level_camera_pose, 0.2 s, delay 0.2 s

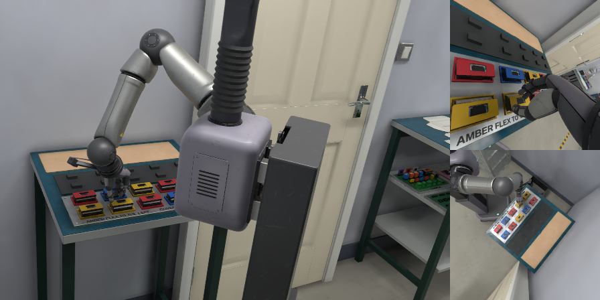R -209 719 1185, -1 100 0, 34 0 94, 22, tips 13 22 104, 20 56 105, 5 57 105, -9 34 55. Base. Camera 1626, 6 41 91, 99 -13 0
R448680546499600500534500594022t500500500i500500500m500500500r500500500 B500500500

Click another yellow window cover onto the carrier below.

R452680548500600499583500555022i500501500m500499500
